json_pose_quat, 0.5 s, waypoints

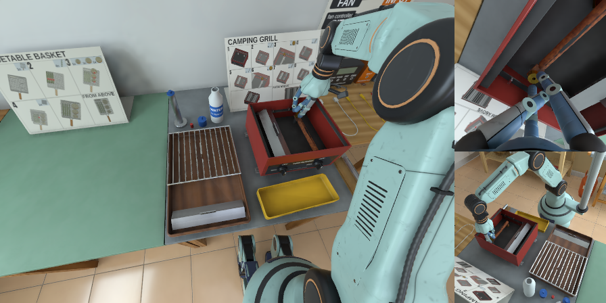R 533 -88 119, 0 0 -100, -36 93 0, 36, tips 0 34 130, 12 15 155, -19 16 154. Base. Head 0 57. Camera 45 210 576, 54 0 -84, 0 -100 0
{"arm": {"position": [0.533, -0.088, 0.119], "rotation": [0.000, 0.185, -0.983, -0.001], "gripper": 0.036, "thumb": [0.000, 0.034, 0.130], "index": [0.012, 0.015, 0.155], "middle": [-0.019, 0.016, 0.154]}, "base": [0.000, 0.000, 0.000], "head": [-0.001, 1.002]}

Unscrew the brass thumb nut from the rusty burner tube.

{"arm": {"position": [0.540, -0.083, 0.128], "rotation": [0.004, 0.568, -0.823, -0.001], "gripper": 0.030, "index": [0.014, 0.009, 0.156], "middle": [-0.016, 0.009, 0.156]}}
